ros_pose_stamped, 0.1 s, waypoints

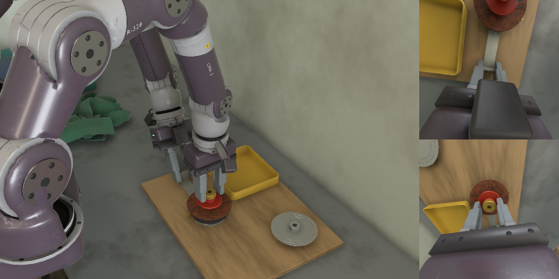R 424 -45 81, 0 0 -100, -100 -5 0, 35. L 426 76 35, -2 -47 -88, -100 2 1, 26. Base. Camera 17 -720 786, 42 69 -59, 86 -51 1
right_pose: {position: {x: 0.4237, y: -0.0453, z: 0.0806}, orientation: {x: -0.724, y: 0.690, z: 0.000, w: 0.000}}
right_gripper: {position: 0.0348}
left_pose: {position: {x: 0.4263, y: 0.0764, z: 0.0350}, orientation: {x: 0.679, y: -0.693, z: 0.167, w: 0.175}}
left_gripper: {position: 0.0256}
base: {forward: 0.0000, left: 0.0000, turn_left: 0.000}

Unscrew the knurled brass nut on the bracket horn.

right_pose: {position: {x: 0.4237, y: -0.0457, z: 0.0807}, orientation: {x: -0.473, y: 0.881, z: 0.000, w: 0.000}}
left_pose: {position: {x: 0.4258, y: 0.0766, z: 0.0350}, orientation: {x: 0.683, y: -0.690, z: 0.167, w: 0.174}}
left_gripper: {position: 0.0003}
base: {forward: 0.0000, left: -0.0003, turn_left: 0.000}
